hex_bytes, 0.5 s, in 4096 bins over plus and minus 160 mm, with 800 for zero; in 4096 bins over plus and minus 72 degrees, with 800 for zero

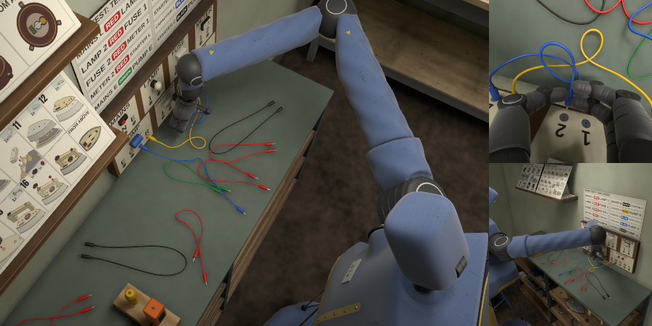R -113 1389 938, -13 96 23, -38 17 -91, 4, tips 0 -15 159, 15 12 160, -15 12 160. Base. Camera 1489, 6 87 48, 100 -7 0

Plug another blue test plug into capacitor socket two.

71A7CE82D800800800FFF800800800800800800800800800800800800
